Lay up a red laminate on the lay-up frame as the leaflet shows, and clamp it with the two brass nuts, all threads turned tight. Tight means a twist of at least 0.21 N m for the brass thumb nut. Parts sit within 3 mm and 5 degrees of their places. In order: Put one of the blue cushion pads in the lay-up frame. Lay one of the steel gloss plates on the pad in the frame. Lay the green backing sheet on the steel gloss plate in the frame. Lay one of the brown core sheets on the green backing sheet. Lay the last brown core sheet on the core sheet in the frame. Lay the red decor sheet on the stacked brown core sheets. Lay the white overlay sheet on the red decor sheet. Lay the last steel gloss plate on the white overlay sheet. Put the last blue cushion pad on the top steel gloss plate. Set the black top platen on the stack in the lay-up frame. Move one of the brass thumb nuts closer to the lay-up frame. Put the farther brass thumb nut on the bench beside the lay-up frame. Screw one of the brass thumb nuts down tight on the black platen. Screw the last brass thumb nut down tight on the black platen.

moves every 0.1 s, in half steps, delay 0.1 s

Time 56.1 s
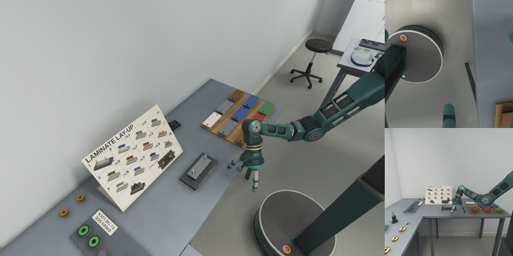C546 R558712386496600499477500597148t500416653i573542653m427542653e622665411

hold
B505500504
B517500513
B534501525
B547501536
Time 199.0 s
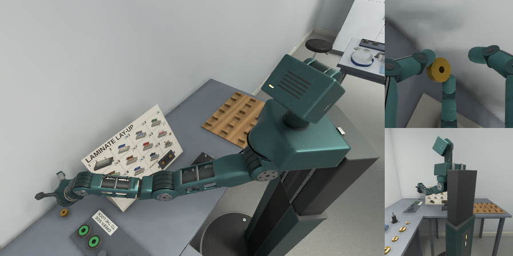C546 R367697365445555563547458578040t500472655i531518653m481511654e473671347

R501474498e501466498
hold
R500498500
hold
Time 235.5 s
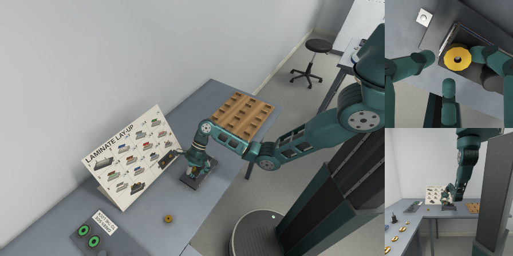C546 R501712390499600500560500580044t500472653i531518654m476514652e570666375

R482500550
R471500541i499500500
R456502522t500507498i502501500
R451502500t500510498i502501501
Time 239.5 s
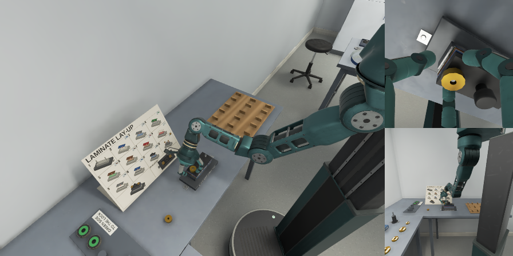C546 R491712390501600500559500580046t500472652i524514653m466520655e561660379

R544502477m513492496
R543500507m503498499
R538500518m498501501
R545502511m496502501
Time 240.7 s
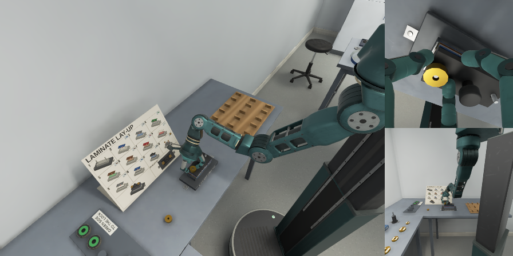C546 R494712396501600500560500580040t500471652i524514652m474515652e564661381

R487498459t500500501
R478500459t500498501m507496499
R484500460m510494498
R517502461m513493497
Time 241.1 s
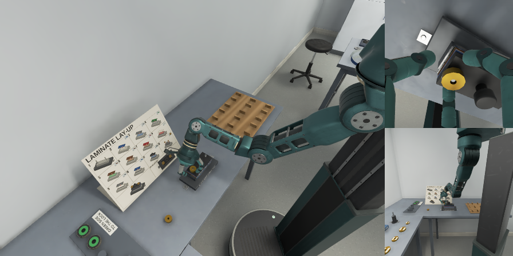C546 R491712390501600500560500580046t500472652i524514652m467519654e561660378

R542502476m512493497
R544502505m503498499
R538498518m498501501
R545500511i495497499
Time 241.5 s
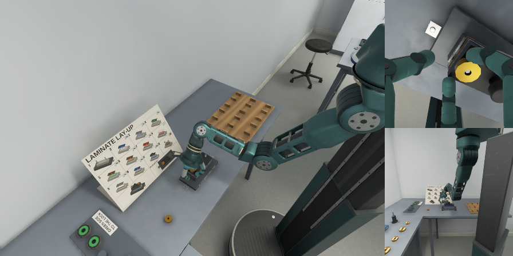C546 R496712387499600500559500581041t500472653i530517653m479512652e567664375

R535500512i492495499
R514502534i489494498
R492502549i489494498
R475500546i496498499
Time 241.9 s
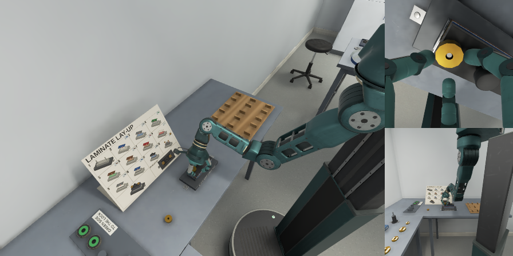C546 R502712393500600500560500580039t500471653i524514653m476514653e570666376

R461500530i501500500
R449502511t500508498i503502500
R458500488t500509498
R481498470t500503499
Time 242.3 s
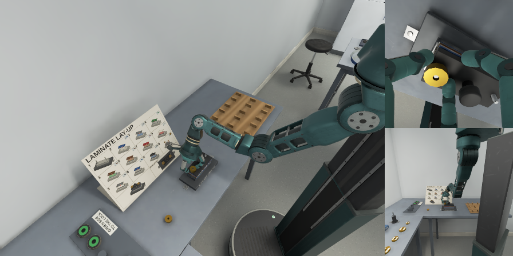C546 R493712397501600500560500580040t500471653i524514652m474515653e563661381

R487500459t500499500
R476502458t500498500m506496498
R484502460m510494497
R518502459m513493496
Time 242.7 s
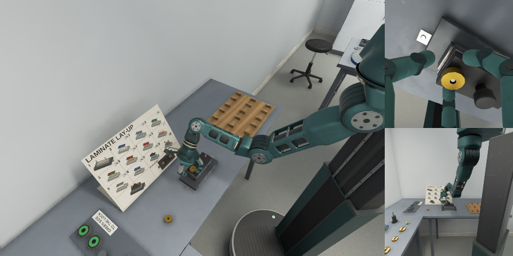C546 R491712390501600500559500580047t500472652i525514652m466520655e561660379

R541502475m513493496
R544500505m504498499
R538498518m498501501
R545502511i496498499
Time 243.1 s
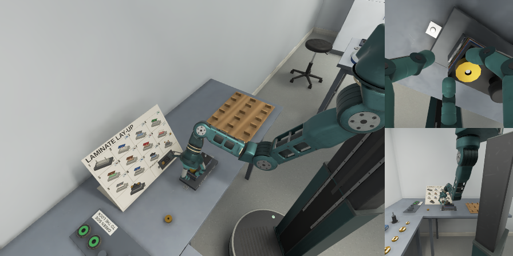C546 R496712387499600500559501581041t500472652i529517654m479512651e567664375

R530502509i493496498
R496502521i489493498
R474502524i488493497
R477500514i491495497
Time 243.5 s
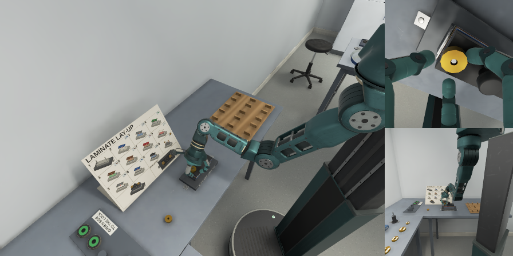C546 R499712391500600500560500580040t500472652i526515653m476514652e569665376

Ri499500500
Ri503502501
hold
hold
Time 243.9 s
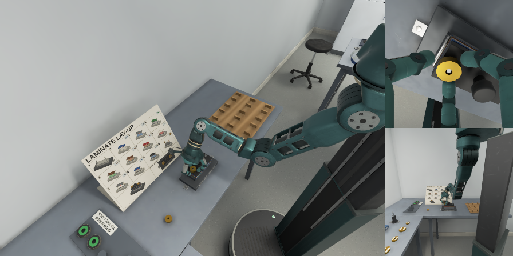C546 R497712392500600500560500580038t500472652i523513652m476514652e566663378

hold
R502500501
hold
hold
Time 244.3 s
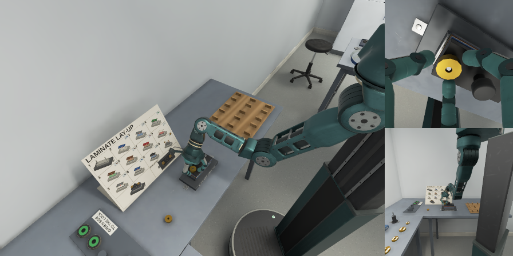C546 R497712392500600500560500580039t500472652i524514652m476514652e566663378

hold
R501500498500474500500t500502500i498499500m502499500
R500500500500448500500t500504500i496498500m503498500
R497500501500434500500
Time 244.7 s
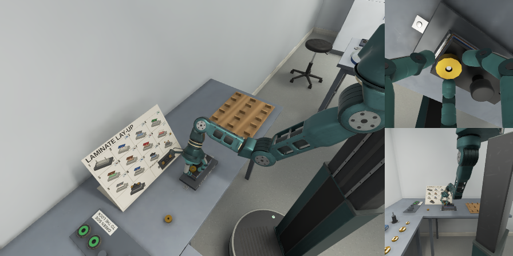C546 R497712392500600500550500587037t500472652i524514652m477513652e566663378

R497500501500438500500t500504500i496498500m504498500
R498500499500462500500t500504500i496498500m504498500
R501500498500486500500t500504500i496498500
Rt500499500i496498500m499500500
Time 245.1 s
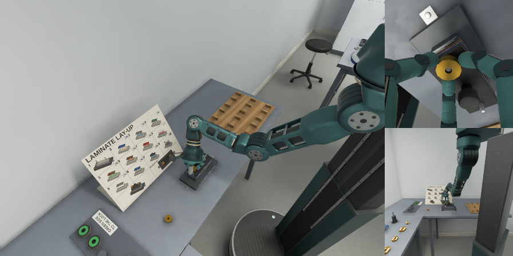C546 R497712392500600500517500599028t500477652i519511652m480511652e560658381

Rt500504498i494496497m506496497
R502500501500510500500t500514494i482490490m518490491
R502500501500520500500t500516493i480489488m519489489
R502500501500536500500t500517493i478487487m520488489
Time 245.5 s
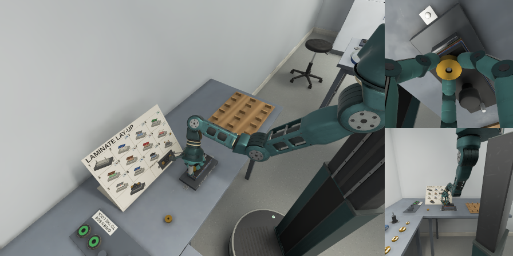C546 R497712392500600500521500598025t500478652i518510652m482510652e560658381

R502498501500548500500t500519491i476486485m523487486
R502498501500554500500t500521489i473484482m526485483
R502500501500556500500t500523487i470483479m529484480
R502498501500556500500t500524487i469482478m530483479
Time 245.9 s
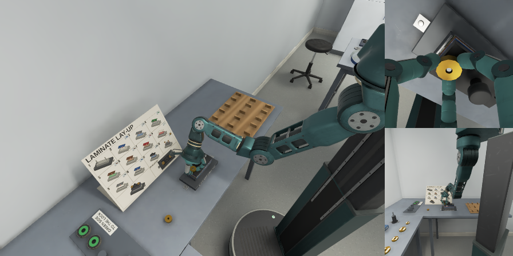C546 R497712392500600500551500586024t500479651i517510652m482510651e564662379

R503498499500550500500
R503498499500532500500
R503498499500514500500
hold
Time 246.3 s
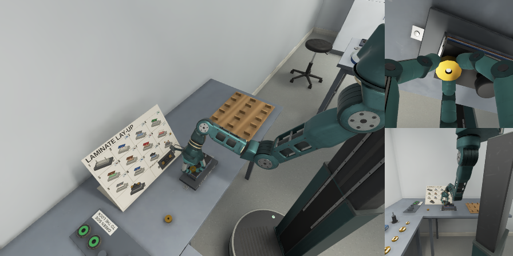C546 R497712392500600500573500568023t500480651i517510652m482510651e569665376

hold
R504498498500516500500
R504498498500528500500
R504498498500536500500
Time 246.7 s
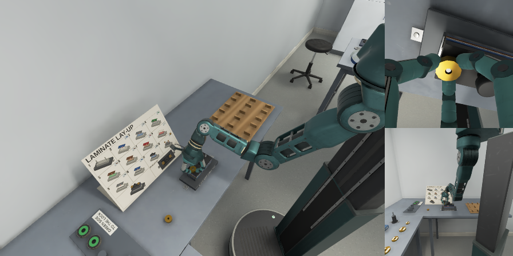C546 R497712392500600500577500563023t500480651i517510652m482510651e569665376

R503498499500534500500
R504498498500522500500
R504498498500510500500i471484479
hold
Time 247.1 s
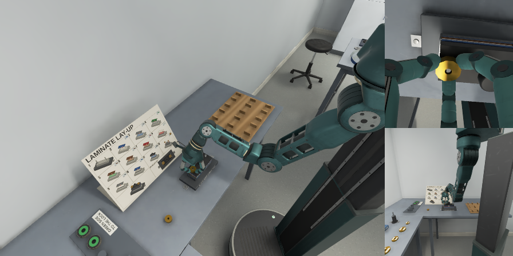C546 R497712393500600500587500549023t500480651i516509652m482511652e571667374

hold
R501498498500500500500
hold
hold
hold
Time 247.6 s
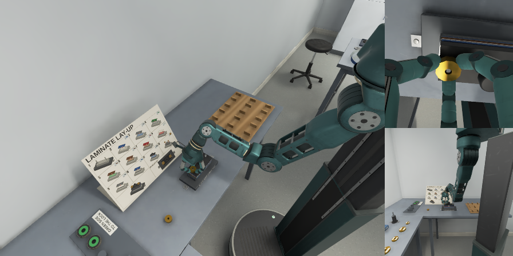C546 R497712393500600500587500550023t500480651i516509652m482511652e571667374

Rt500514493i481490489m520489489
Rt500502499i496498499m504498499
Rt500499500i501500500m499500500
Rt500499500i501501500
Rt500498500i501501500m499500500
Ri501501499m499501499
Rt500497499i502501499m498501499
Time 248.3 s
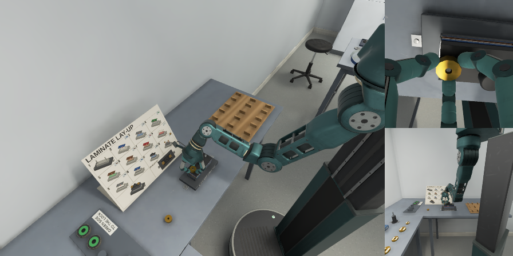C546 R497712392500600500587501549028t500477652i519511653m480512652e571667374

Rt500498500m498501500
Rt500499500
Ri502501500
Rt500499501i502501501
R502500501t500498501i502501501m499501501
R503500499501488498500
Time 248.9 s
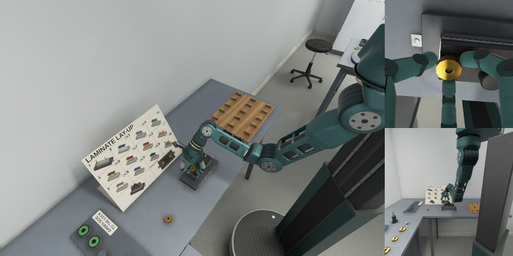C546 R497712392500600500587501549034t500475652i522513652m478513652e572667374

R501500498501458498500i501501500
R500500500500432500500t500499500
R499500502500420500500
R500500500500416500500
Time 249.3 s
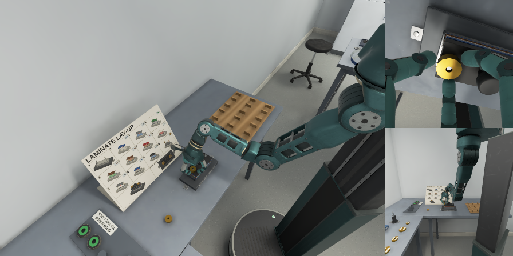C546 R497712392500600500571500570037t500473652i523513652m476514653e569665376

R498500499500416500500
R500498500498430499500
R500498500498460499500
hold
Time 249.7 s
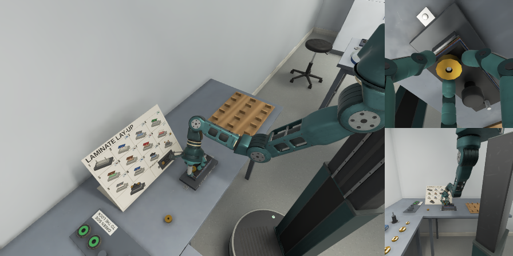C546 R497712392500600500522500597037t500473652i523514652m477514653e560659380

hold
R500500500500500500500
hold
hold
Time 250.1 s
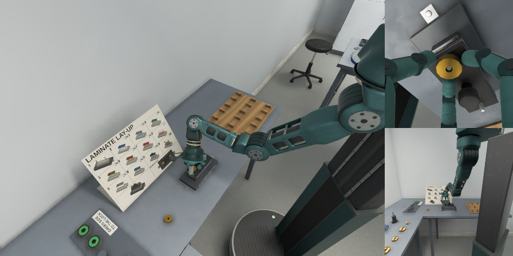C546 R497712392500600500516500599037t500473652i523514652m476514653e559658381

hold
hold
R500502500
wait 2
Rt500501500i499499500m502499499
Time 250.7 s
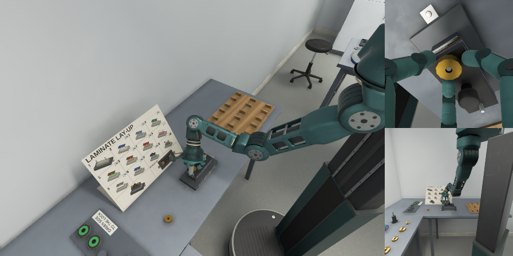C546 R497712392500600500516500599037t500473652i523514652m477514653e559658381

Rt500504500i496498500m505497499
Rm505497500
Rt500504500i496498500
Rt500504500i496498500m504498500
Rt500499500i496498500m505497500
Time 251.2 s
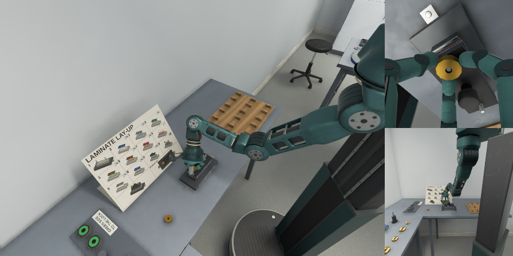C546 R497712392500600500516500599029t500476652i520512653m481511653e559658381

R499500502t500504498i494497497m506497497
R499500502500502500500t500515493i482490490m518490490
R498500499500510500500t500524488i472484481m527484481
R500500500500520500500t500519491i478487486m523487485
R500498500500534500500i478487487m523487486
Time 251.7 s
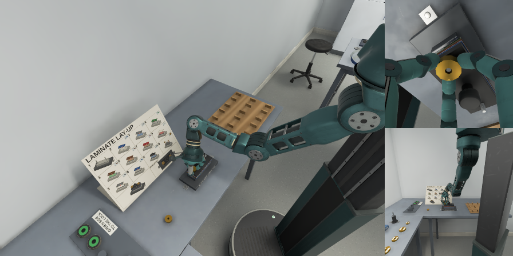C546 R497713392500600500521500598024t500479651i518510652m483510652e560658381

R500498500502548501500t500520490i476486484m526485483
R500498500502556501500t500522488i473484481m528483480
R500498500500556500500t500524487i470483479m531482477
R500498500499554502500
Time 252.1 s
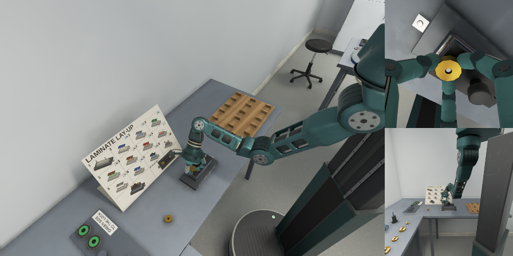C546 R497713392501600500552500585024t500479651i518510651m483510652e564662379

R500498500501550503500
R500498500502532501500
hold
hold
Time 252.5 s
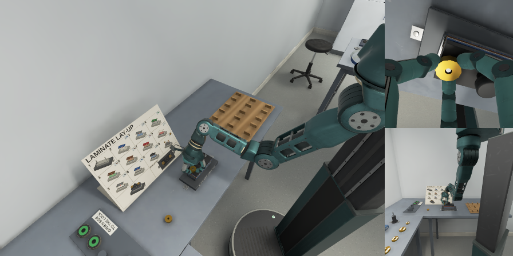C546 R497713392500600500573500568024t500479651i517510651m483510652e569665376

hold
hold
R500496500
hold
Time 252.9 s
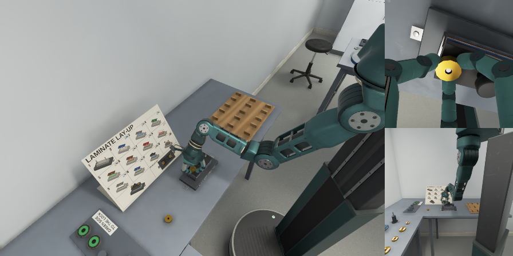C546 R497713392500600500574500568024t500479651i517510651m483510652e569665376

hold
R500496500500514500500
R500496500500528500500
R500496500499534502500
R500496500499534502500
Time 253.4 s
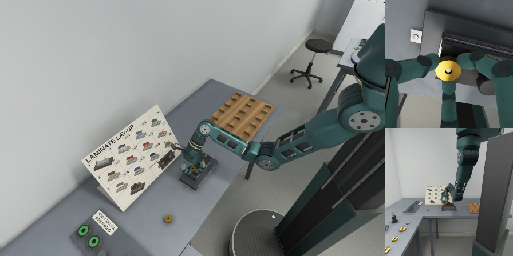C546 R497713392501600500581500559024t500480651i517510651m483510652e570665375

R501496498500522500500
R501496498502510501500
hold
hold
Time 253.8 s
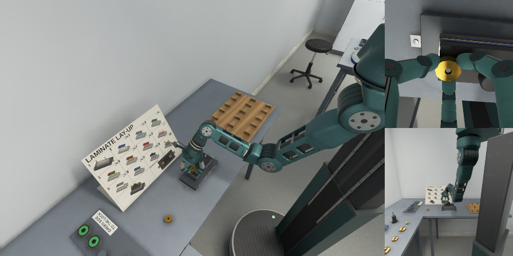C546 R497713392500600500588500548023t500480651i517510651m482510652e572667374

Rt500518491i477487486m525485484
Rt500506497i492495496m509495496
Rt500499500i501500500m499500500
Rt500499500
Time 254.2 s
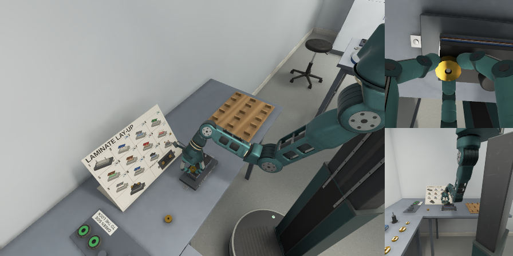C546 R497713392500600500588500548025t500479651i518510652m482511652e572667374

Rt500499500i501501500m499501500
Rt500498500i501501500m499501500
Rt500497499i502501499m498501499
Ri502501499
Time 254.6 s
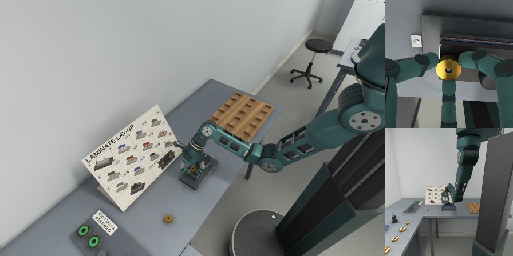C546 R497712392499600500588500548030t500476652i520512652m479512653e572667374

Rt500500499
Rt500500501i502501500m498501500
Rt500499502i502501501
R500500500500498500500
R500500500500492500500t500498501
R500500500501466498500t500499500
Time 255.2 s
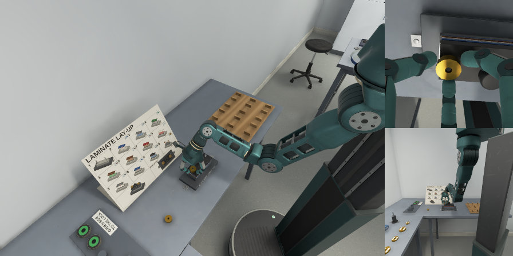C546 R497712392500600500588500548036t500474652i523513652m477513652e572667374

R500500500501438498500
R499500502498422499500i501500500
R499500502498418499500
R499498502500416500500
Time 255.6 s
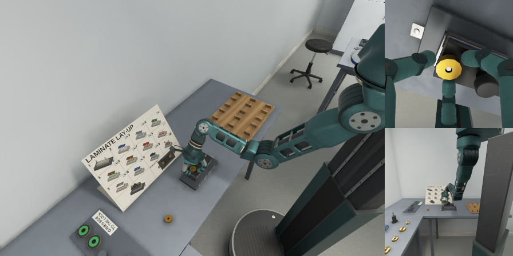C546 R497712392500600501564499577037t500473652i523513652m477513652e567664377

R500498500500420500500
R499498497498448499500
hold
R500500500500498500500
